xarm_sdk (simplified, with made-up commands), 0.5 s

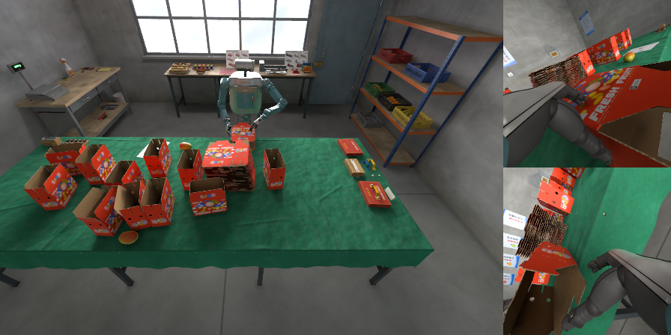R 444 -124 21, 59 79 14, 73 -46 -51, 96, tips 16 -12 123, 21 106 124, 4 106 125. L 567 100 128, 6 -42 -91, -82 49 -29, 96, tips 15 12 123, 21 -105 124, 4 -108 125. Base. Camera 2488 98 1322, -74 0 -67, -2 100 1
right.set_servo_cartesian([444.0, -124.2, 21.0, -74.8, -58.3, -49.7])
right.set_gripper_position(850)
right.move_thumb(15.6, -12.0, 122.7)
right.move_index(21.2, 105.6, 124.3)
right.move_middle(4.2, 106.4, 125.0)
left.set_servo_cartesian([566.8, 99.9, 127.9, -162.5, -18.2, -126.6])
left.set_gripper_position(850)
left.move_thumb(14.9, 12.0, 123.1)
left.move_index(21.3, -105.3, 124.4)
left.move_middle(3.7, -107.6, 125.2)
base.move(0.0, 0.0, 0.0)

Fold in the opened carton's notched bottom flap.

right.set_servo_cartesian([446.6, -35.7, 15.5, -70.3, -61.3, -54.3])
right.move_thumb(15.7, -12.1, 123.3)
right.move_index(21.2, 105.6, 124.4)
right.move_middle(4.2, 106.6, 125.0)
left.set_servo_cartesian([565.4, 101.7, 121.8, -163.9, -18.5, -126.0])
left.set_gripper_position(783)
left.move_thumb(14.5, 12.0, 123.2)
left.move_index(21.3, -106.1, 124.3)
left.move_middle(2.7, -97.9, 126.2)
base.move(0.1, 0.0, 0.0)
